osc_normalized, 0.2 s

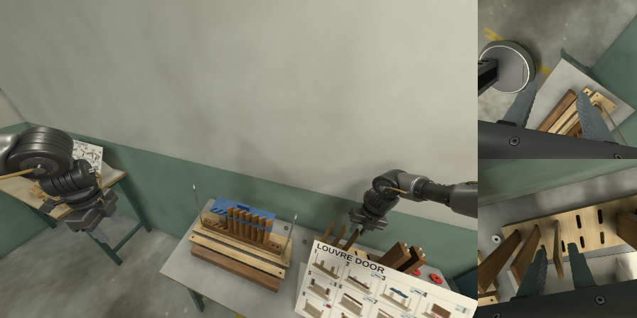R 476 -562 185, 0 0 -100, -46 -89 0, 28. L 460 350 384, 0 0 -100, 100 -9 0, 52. Base. Camera 138 -10 835, 82 -9 -56, -11 -99 0

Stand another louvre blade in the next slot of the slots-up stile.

[-0.003, 0.001, -0.001, 0.000, 0.000, 0.000, 0.98, 0.000, 0.000, 0.000, 0.000, 0.000, 0.000, 0.06, 0.000, 0.000, 0.000]
